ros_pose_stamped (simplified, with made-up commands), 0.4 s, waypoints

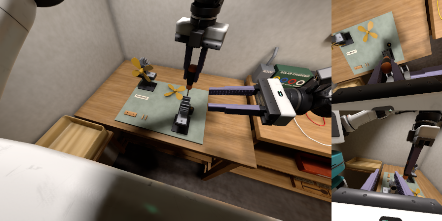R 410 -55 293, -1 97 -23, 100 1 0, 56. L 512 22 285, 0 0 -100, -20 -98 0, 28. Base. Head 15 53. Camera 142 19 555, 58 16 -80, 26 -97 0
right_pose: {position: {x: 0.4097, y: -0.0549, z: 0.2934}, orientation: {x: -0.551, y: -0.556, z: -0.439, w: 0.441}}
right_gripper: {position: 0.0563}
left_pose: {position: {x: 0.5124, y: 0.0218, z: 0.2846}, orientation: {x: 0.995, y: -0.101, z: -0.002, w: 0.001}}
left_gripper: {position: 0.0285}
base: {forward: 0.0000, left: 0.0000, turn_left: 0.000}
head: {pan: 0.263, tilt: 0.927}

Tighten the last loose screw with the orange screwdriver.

left_pose: {position: {x: 0.5131, y: 0.0212, z: 0.2851}, orientation: {x: 0.939, y: 0.344, z: -0.001, w: 0.002}}
left_gripper: {position: 0.0189}
base: {forward: -0.0001, left: 0.0000, turn_left: 0.000}
